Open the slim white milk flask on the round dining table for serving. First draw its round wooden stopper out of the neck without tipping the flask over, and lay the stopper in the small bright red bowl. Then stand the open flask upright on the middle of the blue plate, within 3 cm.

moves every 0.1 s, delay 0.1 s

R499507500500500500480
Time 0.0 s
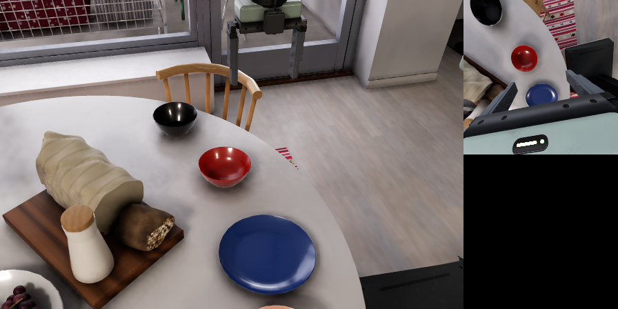C539 R519602433499600499597501522110e541537428

R497507499502499500500
R495507498505497500500
R491506495509494502500
R486504493513491504500
R483502491514490505500
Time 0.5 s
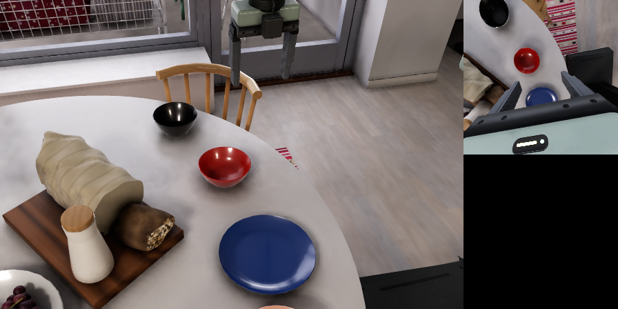C539 R517602432497600509596500529090e540537423

R481500491514490505500
R480498490514489506500
R480497489513489507500
R480495488513488507500
R479494487512488507500
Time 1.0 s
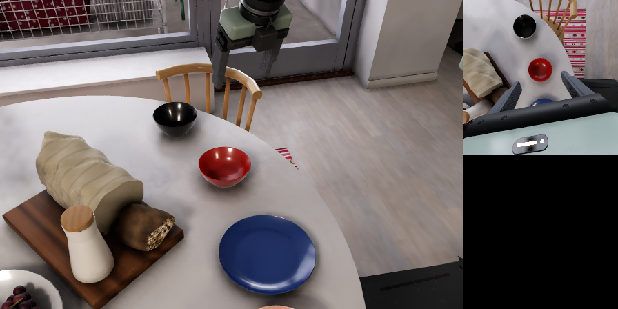C539 R507597427483593532588500547090e540537406

R478493486511488507500
R477492485511487508500
R476491484510487508500
R475491482509486508500
R474491481508485508500
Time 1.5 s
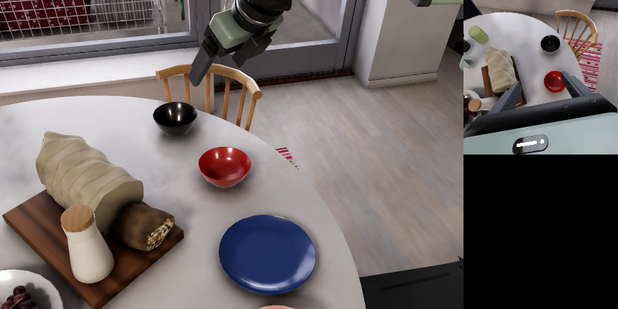C539 R495589419462581544575499567090e542537393

R474491479507484508500
R474493477505484508500
R473494475504484507500
R473496474504483506500
R472498473503482505500
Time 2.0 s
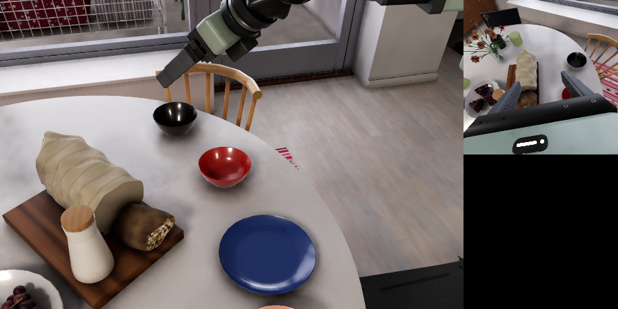C539 R481582407440570538552499585090e544537385

R472500471501482504500
R473503469500482502500
R473506468500481501500
R474507468499481500500
R474508468499481500500
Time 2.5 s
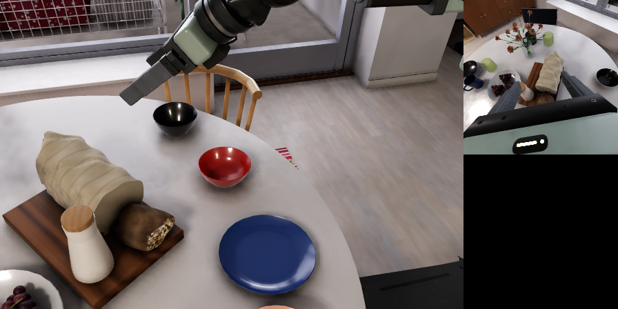C539 R467579391427566516521499598090e538537384

R475508468499481500500
R477508470499483500500
R482508475499486500500
R487508481499489500500
R491508488500493500500
